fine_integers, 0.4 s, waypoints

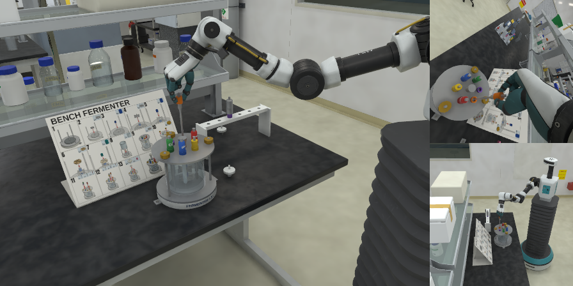R 690 -323 318, 11 -19 -98, 87 49 0, 6, tips 15 31 124, 16 59 125, 6 45 63, -10 42 56, -22 42 51. Base. Camera 649 739 710, -5 -88 -46, -100 8 -4
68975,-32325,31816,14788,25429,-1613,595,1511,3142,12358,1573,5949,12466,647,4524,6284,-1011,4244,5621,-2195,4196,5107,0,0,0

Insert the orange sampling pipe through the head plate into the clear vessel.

68975,-32325,30816,14788,25426,-1609,0,1829,5913,11188,2077,3296,11198,643,4524,6273,-965,4121,5715,-2120,4106,5098,-21,-27,0
